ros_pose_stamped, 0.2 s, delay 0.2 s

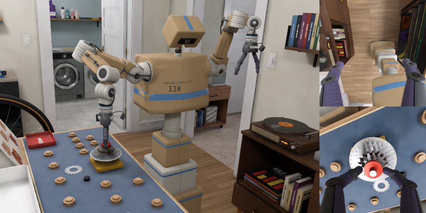R 267 -522 977, 0 0 -100, 92 -40 0, 43, tips 0 -30 146, 0 29 146. L 361 193 1274, 0 0 -100, 0 -100 0, 126, tips 0 75 146, 0 -74 147. Base. Camera 1430 -945 1540, -82 49 -30, 50 87 5
right_pose: {position: {x: 0.2671, y: -0.5215, z: 0.9766}, orientation: {x: 0.835, y: 0.550, z: 0.001, w: 0.001}}
right_gripper: {position: 0.0429}
right_thumb: {thumb_x: 0.0000, thumb_y: -0.0301, thumb_z: 0.1462}
right_index: {index_x: 0.0000, index_y: 0.0294, index_z: 0.1463}
left_pose: {position: {x: 0.3607, y: 0.1927, z: 1.2736}, orientation: {x: -1.000, y: 0.000, z: -0.001, w: 0.000}}
left_gripper: {position: 0.1261}
left_thumb: {thumb_x: 0.0000, thumb_y: 0.0745, thumb_z: 0.1460}
left_index: {index_x: 0.0000, index_y: -0.0740, index_z: 0.1466}
base: {forward: 0.0000, left: 0.0000, turn_left: 0.000}

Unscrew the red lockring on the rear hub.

right_gripper: {position: 0.0178}
right_thumb: {thumb_x: 0.0000, thumb_y: 0.0084, thumb_z: 0.1287}
right_index: {index_x: 0.0000, index_y: -0.0215, index_z: 0.1180}
left_pose: {position: {x: 0.3607, y: 0.1926, z: 1.2735}, orientation: {x: -1.000, y: 0.000, z: -0.001, w: -0.001}}
base: {forward: 0.0000, left: -0.0001, turn_left: 0.000}
